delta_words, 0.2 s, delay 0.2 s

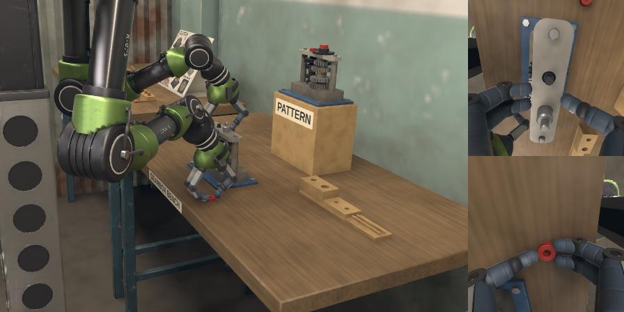R -41 525 1202, 0 100 0, -89 0 -45, 19, tips 0 -19 129, 12 17 130, -12 17 130. L -17 405 1381, 2 100 -1, 89 -1 45, 35, tips 0 27 129, 12 -25 130, -12 -25 131. Base. Camera 529, 1 32 95, 100 -3 0

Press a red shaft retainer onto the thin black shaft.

R right 0 close 19t500502501i500497500m500497500 L up 38 tipaway 0 open 11t500505500i500494500m500493500 B500500500
